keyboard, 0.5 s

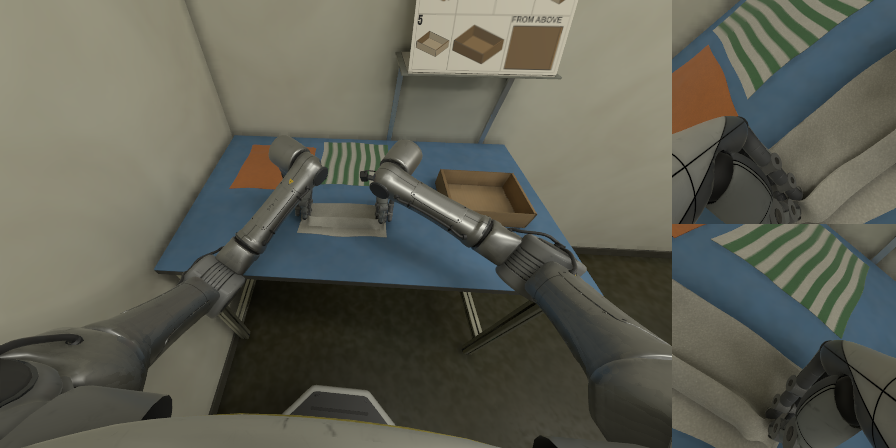R 141 584 511, -3 92 -39, 8 39 92, 0, tips 17 42 133, 26 54 136, 5 53 135, -11 51 131. L -96 585 531, -3 92 -39, -7 -39 -92, 0, tips 16 -36 133, 25 -50 134, 8 -49 134, -11 -51 131. Base. Head 5 50. Camera 1415, 0 77 64, 100 0 0

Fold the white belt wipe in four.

R> r8 w3 k5 L> r8 w4 k4
